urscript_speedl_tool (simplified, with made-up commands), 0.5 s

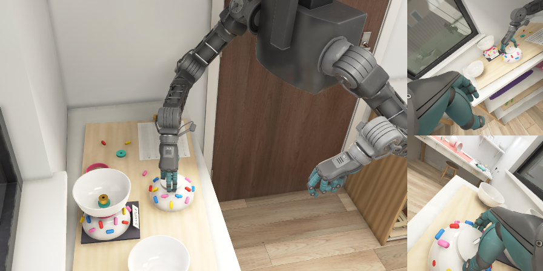R -62 1093 1091, 0 100 -1, 0 -1 -100, 71, tips 13 2 124, 25 87 125, 7 89 125, -10 41 60. L 373 871 853, 0 100 0, 98 0 21, 40, tips 15 -19 125, 23 -74 125, 6 -74 125, -10 -40 66. Base. Camera 1183, 3 63 78, 100 -4 0

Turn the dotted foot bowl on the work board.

right: speedl(in_tool([-0.003, 0.000, 0.001, 0.02, -0.01, 1.53]), a=5)
right: rq_move(106)
right: set_thumb([0.002, 0.000, 0.001])
right: set_index([0.000, 0.000, 0.000])
right: set_middle([0.000, 0.000, 0.000])
right: set_ring([0.000, 0.002, -0.003])
left: speedl(in_tool([0.000, 0.000, 0.000, 0.00, 0.00, 0.00]), a=5)
left: rq_move(149)
left: set_thumb([0.000, 0.000, 0.000])
left: set_index([0.000, 0.000, 0.000])
left: set_middle([0.000, 0.000, 0.000])
left: set_ring([0.000, 0.000, 0.000])
set_base([0.000, 0.000, 0.000])
